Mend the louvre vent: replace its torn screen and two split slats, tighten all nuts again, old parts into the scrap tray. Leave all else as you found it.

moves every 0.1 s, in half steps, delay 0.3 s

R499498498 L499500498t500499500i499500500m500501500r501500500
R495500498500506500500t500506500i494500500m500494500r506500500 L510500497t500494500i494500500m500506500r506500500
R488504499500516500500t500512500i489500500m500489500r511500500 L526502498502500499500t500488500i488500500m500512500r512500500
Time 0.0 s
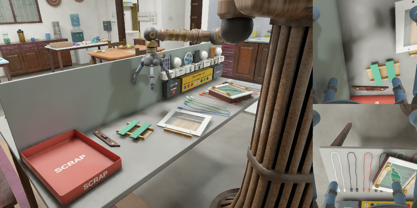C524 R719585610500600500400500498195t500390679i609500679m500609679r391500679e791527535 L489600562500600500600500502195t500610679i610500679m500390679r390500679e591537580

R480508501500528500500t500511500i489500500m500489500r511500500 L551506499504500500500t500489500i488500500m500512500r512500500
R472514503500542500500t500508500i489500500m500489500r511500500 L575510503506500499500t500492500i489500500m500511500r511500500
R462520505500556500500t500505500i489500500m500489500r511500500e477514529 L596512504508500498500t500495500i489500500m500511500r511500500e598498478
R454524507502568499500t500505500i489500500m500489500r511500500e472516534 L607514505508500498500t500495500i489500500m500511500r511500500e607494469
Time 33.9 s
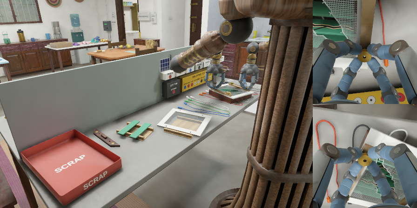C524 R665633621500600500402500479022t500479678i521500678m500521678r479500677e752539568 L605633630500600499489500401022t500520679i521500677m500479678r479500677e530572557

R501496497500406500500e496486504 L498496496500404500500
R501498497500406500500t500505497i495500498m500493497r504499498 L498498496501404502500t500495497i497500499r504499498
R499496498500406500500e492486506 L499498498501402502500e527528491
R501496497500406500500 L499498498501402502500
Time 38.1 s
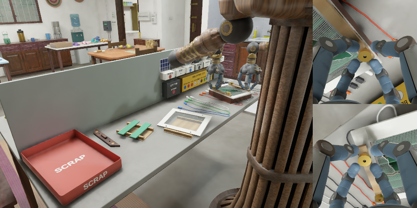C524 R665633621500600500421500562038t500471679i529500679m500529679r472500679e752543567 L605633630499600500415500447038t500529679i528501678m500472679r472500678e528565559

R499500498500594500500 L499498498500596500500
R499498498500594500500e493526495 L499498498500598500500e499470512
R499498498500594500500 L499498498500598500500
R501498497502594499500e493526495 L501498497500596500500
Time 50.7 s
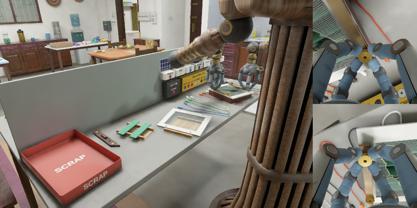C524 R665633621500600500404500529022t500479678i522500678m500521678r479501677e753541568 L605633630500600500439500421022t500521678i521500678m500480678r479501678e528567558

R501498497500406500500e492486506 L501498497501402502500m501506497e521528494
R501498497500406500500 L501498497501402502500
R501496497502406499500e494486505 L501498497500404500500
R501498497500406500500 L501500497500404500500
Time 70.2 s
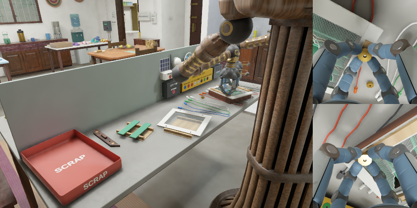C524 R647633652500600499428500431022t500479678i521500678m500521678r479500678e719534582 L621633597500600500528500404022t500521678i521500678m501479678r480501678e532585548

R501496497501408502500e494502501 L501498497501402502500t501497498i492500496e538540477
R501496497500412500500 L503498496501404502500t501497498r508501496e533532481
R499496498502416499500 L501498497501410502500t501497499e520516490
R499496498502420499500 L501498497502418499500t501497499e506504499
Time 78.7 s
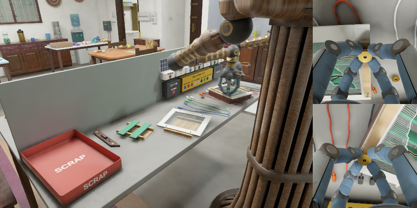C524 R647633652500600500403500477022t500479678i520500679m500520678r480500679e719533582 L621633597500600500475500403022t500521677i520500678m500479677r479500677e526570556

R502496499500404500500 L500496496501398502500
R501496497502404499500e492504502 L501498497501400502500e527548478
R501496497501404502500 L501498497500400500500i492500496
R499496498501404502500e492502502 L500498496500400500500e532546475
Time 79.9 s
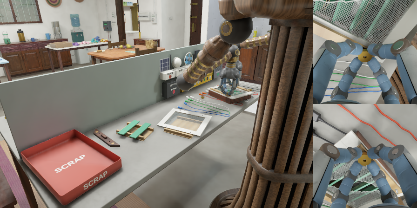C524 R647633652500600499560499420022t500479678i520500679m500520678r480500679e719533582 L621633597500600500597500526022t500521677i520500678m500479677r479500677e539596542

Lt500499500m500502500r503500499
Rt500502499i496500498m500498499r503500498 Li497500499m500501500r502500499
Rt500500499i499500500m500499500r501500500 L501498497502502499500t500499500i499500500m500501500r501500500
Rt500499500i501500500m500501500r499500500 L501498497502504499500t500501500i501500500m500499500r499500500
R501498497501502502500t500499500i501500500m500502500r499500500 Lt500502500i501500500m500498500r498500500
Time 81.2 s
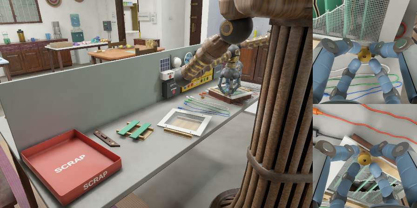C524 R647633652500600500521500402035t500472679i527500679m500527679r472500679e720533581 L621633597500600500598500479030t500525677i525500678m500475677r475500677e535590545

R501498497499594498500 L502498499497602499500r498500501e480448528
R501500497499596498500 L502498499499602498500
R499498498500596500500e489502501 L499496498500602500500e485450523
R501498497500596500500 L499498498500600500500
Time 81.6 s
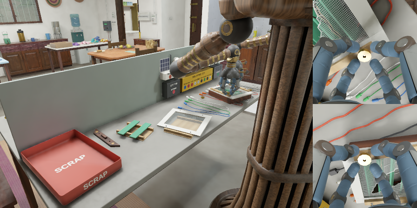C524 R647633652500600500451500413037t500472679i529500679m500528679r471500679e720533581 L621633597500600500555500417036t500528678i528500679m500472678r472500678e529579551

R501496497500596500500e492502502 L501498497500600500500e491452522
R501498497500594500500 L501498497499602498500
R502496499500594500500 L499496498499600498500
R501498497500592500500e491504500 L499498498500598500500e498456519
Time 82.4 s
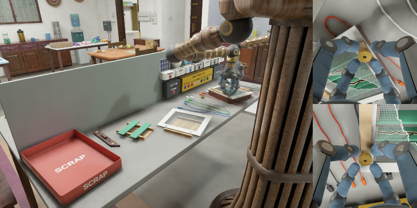C524 R647632652500600500407500537037t500472679i529500679m500528679r471500679e720533581 L621633597500600500419500441037t500528678i528500679m500472679r471500679e524558560

R501498497500592500500e490504503 L501498497500598500500
R501496497500592500500 L499498498500598500500
R501496497500590500500 L501498497500598500500e506466513
R501498497500590500500 L501498497500598500500
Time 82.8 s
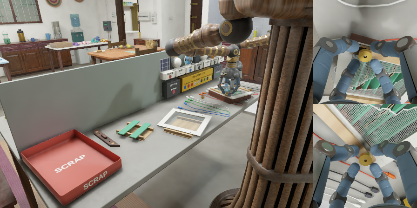C524 R647633652500600500453500588037t500472679i529500679m500528679r471500679e720534581 L621633597500600500401500511037t500528678i528500679m500472679r471500679e523550563

R501498497500592500500e493506499 L499498498500596500500
R501500497500592500500 L499498498500596500500
R501498497502592499500e492502502 L502498499500598500500e507472510
R501498497502592499500 L501498497500598500500
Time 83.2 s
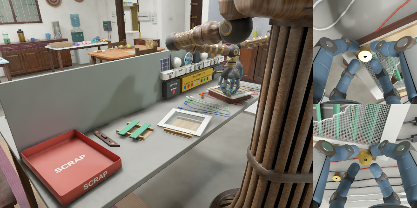C524 R647633652500600500520500598037t500472679i529500679m500528679r471500679e720533581 L621633596500600500434500575037t500528678i528500679m500472679r471500679e524542566

R501496497500590500500e493504499 L501498497500596500500
R501498497501590502500 L501498497500596500500
R499498498500592500500e490504503 L499498498500598500500e507476505
R501500497500592500500 L499500498500598500500
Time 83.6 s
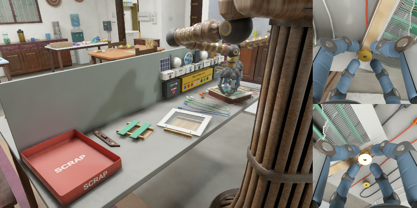C524 R647633652500600500578500562037t500472679i529500679m500528679r471500679e720533581 L621633597500600500502500600037t500528678i528500679m500472679r471500679e525535568

R499498498500590500500e491504500 L502498499499596498500e507480505
R501500497500580500500 L502500499499586498500
R501500497500566500500i498500499m500499500r502500499 L501500497502570499500i498500500m500501500r501500500
R501500497500542500500t500504500i494500499m500495500r506500499 L501500497502544499500t500496501i494500500m500505500r505500500
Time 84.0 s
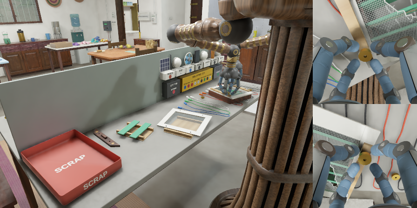C524 R647633652500600500600500498037t500472679i529500679m500528679r471500679e719534581 L621633596500600500569500573037t500528678i528500679m500472679r471500679e526530569

R501498497502518499500i495500500 L499498498500518500500
Rt500504500i496500500m500495500r505500500 L499498498500504500500t500495500i494500500m500505500r505500500
R501498497500500500500t500504500i495500500m500495500r504500500e488498504 L501500497500502500500t500495500m500505500r505500500
R501498497500490500500t500504500 L501500497500490500500t500496498i495500497m500504498r504500498e506498504
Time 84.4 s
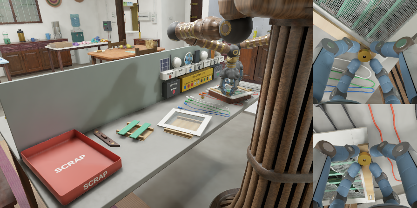C524 R647633652500600500591500458032t500474679i526500679m500526679r475500679e719535581 L621633597500600500593500536032t500526679i525500679m500474679r474500679e527527570

R501498497500474500500t500502499i496500498m500496498r504500498 L501500497500472500500t500495497i491500495m500507496r508500496e505504502
R501498497500454500500t500504497i492500495m500493495r508500495 L501498497500450500500
R501498497500436500500 L501498497500432500500r505500497
R501498497501422502500m501494497r507500497 L501498497500418500500e499518498
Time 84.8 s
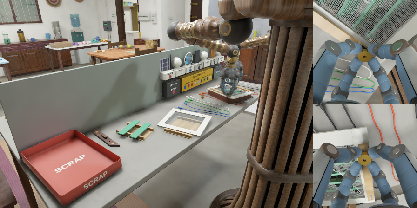C524 R647633652500600500592500462025t500477679i522500679m500522679r478500679e719533582 L621633597500600500592500540023t500521679i521500679m500479678r479500678e527527570

R501496497501414502500i494499497m501495498e491502504 L501496497500410500500i493500497
R501496497500410500500 L501496497500404500500
R501496497500408500500 L501498497500402500500
R501496497500408500500e489504501 L501496497500402500500
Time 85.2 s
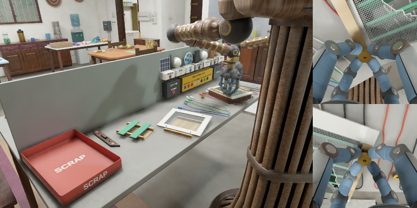C524 R647633652500600500599500512024t500477678i522500678m500521678r479500678e720534581 L621634597500600500558500582022t500521678i520500678m500479678r479500678e526530569

R501496497500408500500 L501496497500402500500
R501496497500408500500e487502502 L501498497500402500500e499530494
R501496497500408500500 L501498497500404500500
R501496497500408500500e489504501 L501498497501404502500e502528495
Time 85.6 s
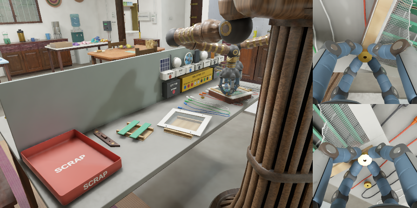C524 R647633652500600500569500573024t500477678i522500678m500521678r479500678e720534581 L621633597500600500488500599022t500521678i520500678m500479678r479500678e525535568

R501496497500408500500 L501496497501402502500
R500496496500408500500e491504500 L501498497500402500500
R500496496500408500500i493499496m499495497 L500498500500402500500
R501496497500408500500e490502503 L499496498500404500500e503532492
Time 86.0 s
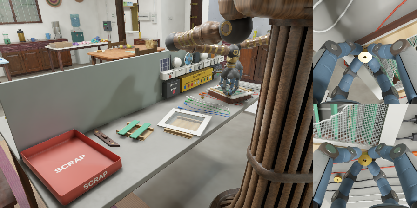C524 R647633652500600500506500600024t500478678i522500678m500521678r479500678e720534581 L621633597500600500424500565022t500521678i520500678m500479678r479500678e524542566

R501496497500408500500 L501498497500404500500
R501496497500406500500i493499497e489502501 L502496499500402500500e504536491
R501496497500408500500 L502496499500402500500
R501496497500408500500e489504501 L501498497500402500500
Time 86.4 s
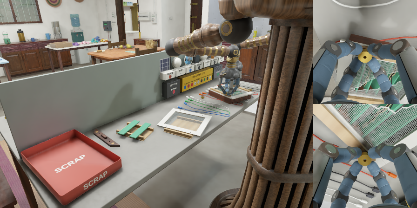C524 R647633652500600500440500580024t500478678i522500678m500521678r479500678e720533581 L621633597500600500400500498022t500521678i520500678m500479678r479500677e523549564

R501496497500406500500m500495498 L501498497500402500500
R501496497500404500500e489502501 L501498497501400502500e509538487
R501496497500404500500 L501498497501398502500
R501496497500404500500e492504502 L501496497500398500500e513544485
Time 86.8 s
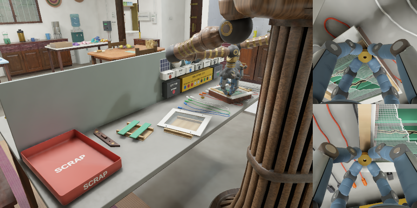C524 R647633652500600500402500522024t500478678i522500678m499521678r479500678e720533581 L621633597500600500428500430022t500521678i520500678m500479678r479500677e523558560

R501496497500404500500 L501498497500398500500
R502496499500404500500e492502502 L501498497500400500500e515546481
R502496499501404502500 L501496497501400502500
R502496499503404501500e492502502 L501498497501398502500e522546480
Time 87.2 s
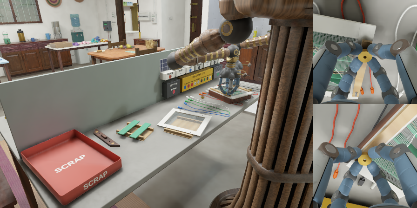C524 R647633652500600499413500451024t500478678i522500678m499521678r479500678e719533582 L621633597500600499497499400022t500521678i520500678m500479678r479500677e525567557

R502496499502404499500r507499496 L503498496500398500500i492500496r505501498
R501496497500404500500e489502501 L501496497500398500500e524548477
R501496497500404500500 L500496496501398502500
R502494499500408500500 L500496496501404502500e519526488
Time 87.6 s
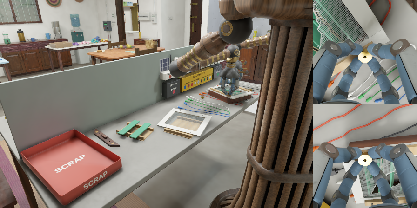C524 R647633652500600500467500406024t500478678i522500678m499521678r479500678e720533581 L621633597500600499568499426022t500521678i520500679m500479678r479500677e528578552

R501494497500418500500m501495497 L502494495501414502500e506506499
R502494499503430501500 L501494497501428502500m501504498
R502492499503448501500e494498501 L501496497500444500500e514518493
R501492497500466500500 L501498497500464500500
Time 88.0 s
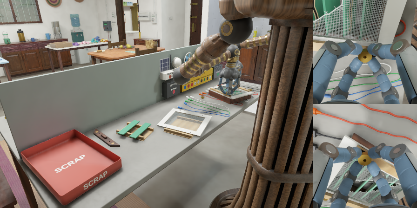C524 R647633651500600499536499407024t500478678i522500678m499521678r479500678e719533582 L621633597500600499600500491022t500521678i520500678m500479677r479501678e533587547

R499492498
hold
L501498497500500500500
hold
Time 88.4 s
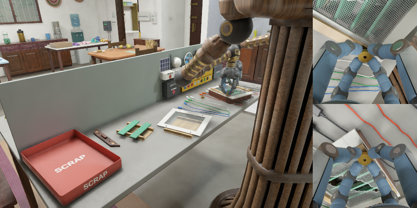C524 R647633652500600500566500425024t500478678i522500678m500521678r479499678e720533582 L621632597500600499596500527022t500521678i520500678m500479677r479501678e535590545

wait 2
R501496497t500503499i494499497m501497499r506500497
R501498497t500501500i498500499m500499500r502500499
R501498497500502500500t500499500i501500500m500501500r499500500
R501500497500508500500i501500500r499500500
R501500497500526500500t500498500i502500500m500502500r498500500
R501498497500548500500t500497500i503500500m500503500r498500500
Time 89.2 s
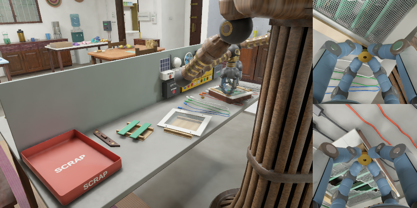C524 R647633652500600500566500424025t500477678i522500678m500521678r479500678e720533582 L621632597500600499596500528022t500521678i520500678m500479677r479501678e535590545

R501496497500570500500t500497500i503500500m500504500r497500500e490502503
R501496497500586500500i504500500m500504500r496500500
R499498498502592499500t500498500m500504500r496500500e491502500
R501500497500592500500
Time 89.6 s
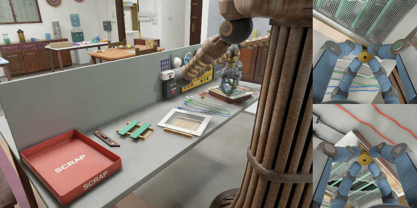C524 R647633652500600500549500413029t500475678i524500678m500523678r476500679e720533581 L621632597500600499596500528022t500521678i520500678m500479677r479501678e535590545

R501498497500592500500m500502501e491504500
R501498497500594500500 Lr505499498
R499496498500594500500e491504500
R501498497500594500500
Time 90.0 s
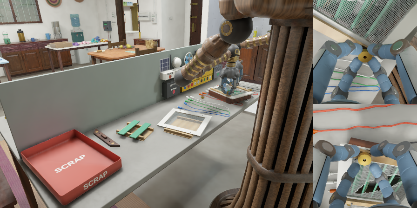C524 R647632652500600500484500401036t500472678i528500678m500528678r472500678e720533582 L621632597500600499596500528022t500521678i520500678m500479677r479501678e535590545

R502498499500594500500e488504504
R501498497500592500500t500499501
R499496498500592500500e491506500
R501498497500594500500
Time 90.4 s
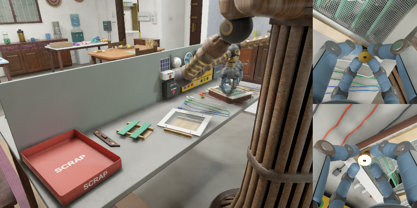C524 R647632652500600500424500436038t500472678i528500678m500529679r472500679e720533581 L621632597500600499596500528022t500521678i520500678m500479678r479500678e535590545

R501500497500594500500e491506500
R501500497500592500500
R499498498500582500500e488502504
R501500497500568500500t500501500m500499500
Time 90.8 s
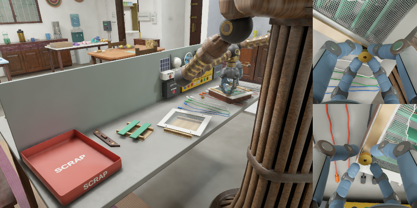C524 R647632652500600500400500501039t500471679i528500678m500529679r472500679e720533581 L621632597500600499596500528022t500521678i520500678m500479678r479500678e535590545

R501498497500546500500t500506500i496500501m500495500r504500501
R501498497500520500500
R501498497500506500500t500506500i495500500m500494500r505500500
Rt500505499i494500499m500494499r506500499
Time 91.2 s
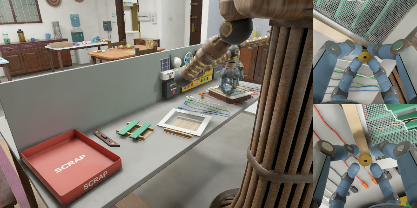C524 R647633652500600500419500559038t500471679i528500678m500529679r472500679e720533582 L621633597500600499596500528022t500521678i520500678m500479678r479500678e535591545

R501498497500490500500i495500498m500495498r506500498
R501498497500476500500t500505497i491500496m500492496r509500496
R501498497500456500500t500505497i492500496e489500501
R501498497500438500500t500504498i494500497r506501497
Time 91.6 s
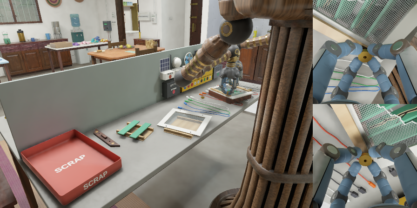C524 R647633652500600500425500567025t500478679i523500679m500523679r477500679e720534581 L621632597500600499596500528022t500521678i520500678m500479678r479500678e535591545

R499496498500422500500i494499497m502493496 Li492501495r505500497
R501496497500412500500e490504503
R500496496500408500500r506502497 Lm500503499
R500496496500408500500e495502498
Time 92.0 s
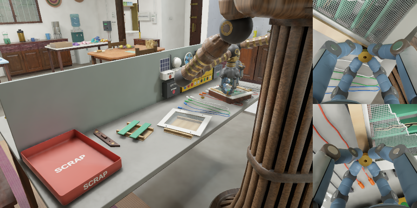C524 R647633652500600500408500540022t500480678i521501678m499522679r479499678e719533581 L621632597500600499596500528022t500521678i520500678m500479678r479500678e535590545

R501496497501408502500
R501498497500406500500e489502501
R501498497500406500500
R499496498500408500500e493502499
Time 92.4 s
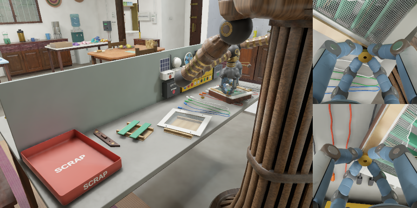C524 R647633652500600499404500474022t500480678i521501678m499521678r479499678e719533582 L621632597500600499596500528022t500521678i520500678m500479678r479500678e535590545

R501496497500408500500
R501496497500406500500e493502499
R501496497501406502500
R501496497501408502500t500504498i494499497m500495498e496502500
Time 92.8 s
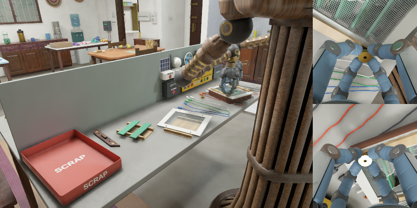C524 R647633652500600499444500417022t500480678i521500678m500521678r479500678e719533582 L621632597500600499596500528022t500521678i520500678m500479678r479500678e535590545

R501498497502412499500
R501496497502420499500
R501496497500434500500e490502503 Lm500504498
R501494497500450500500 Li493500497
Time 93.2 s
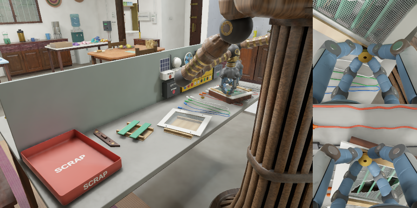C524 R647633652500600500511500401022t500480678i521500678m500521678r479500678e720533581 L621632597500600499596500528022t500521678i520500678m500479678r479500678e535590545

R501494497500470500500
hold
R501500497500498500500
Rt500502499i496499498m500497499r504500498
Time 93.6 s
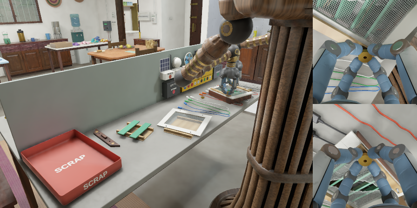C524 R647632652500600500558500419022t500480678i521500678m500522678r479500678e720532582 L621632597500600499596500528022t500521678i520500678m500479678r479500678e535591545

R501498497
R501488497500504500500 L501488497502502499500
R501472497500510500500i496499498 L499472498502506499500
R510452502500518500500 L489452501501510502500
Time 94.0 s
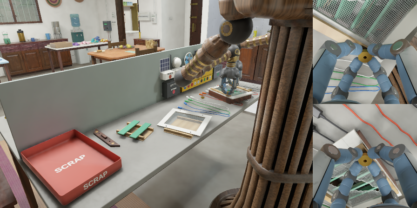C524 R647632652500600500563500422022t500480678i521500678m500522678r479500678e720533582 L621632597500600499596500528022t500521678i520500678m500479678r479500678e535591545

R521436507500526500500e512468501 L476438505501516502500e478452527
R549446518500532500500e521472498 L450448512500522500500e438424524
R580474530500536500500t500503498m500496498r505500497e530490494 L417476521500524500500e407410511
R597498539500538500500t500504498i494499497m500495498r506500497e531508491 L395496528497524499500e408434486
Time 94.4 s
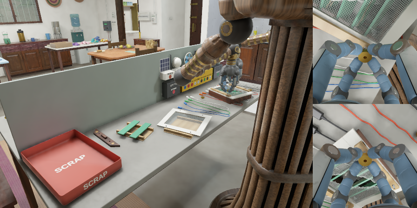C524 R648627652500600500556500417023t500480678i521500678m500522678r479500678e721530582 L620627597500600500597500523022t500521678i520500678m499479678r479500678e535588547

R601504541500540500500t500503498i495499497m500496498r505500497e527512491 L390502530497524499500e426464468
R582530531500540500500t500504498r506501497e511526495 L411528522500524500500e448490463
R554568518500540500500i494500497m499495498e492546497 L444566512500524500500e471508468
R523592506500534500500e474558502 L473590504500522500500e492522475
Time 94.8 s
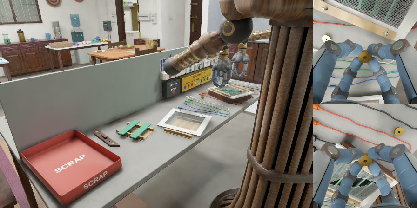C524 R663620658500600500533500406022t500480678i521500678m500522678r479499678e729526580 L605621601500600500600500506022t500521678i520500678m499479678r479500678e518573548

R507592501502526499500r506500497e467558501 L490592503500518500500e505528482
R499576498502514499500i494499497e469550500 L497576499501510502500m502504498e510526488
R500554496 L501554497e510520493
R500534496 L503534496
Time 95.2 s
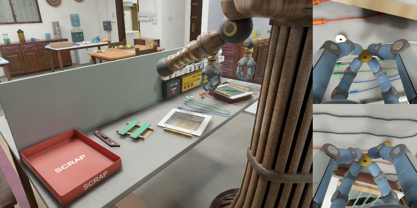C524 R676633663499600499504499400022t500480678i521500678m500522678r479500678e730533579 L591633605501600499599499488022t500521678i520500678m499479678r479500678e510574540

R500524496502500499500t500503499i495499498m500496498r505501498 L503524496502500499500
R499514498t500501499i498499499m500498499r502500499 L501516497t500498499i497500498m500502499r502500499
Rt500500499i501500500m500501500r500500499 L499506498500502500500t500501500i500499500m499500500r499500500
Rt500499500r499500500 Li501500500m500499500
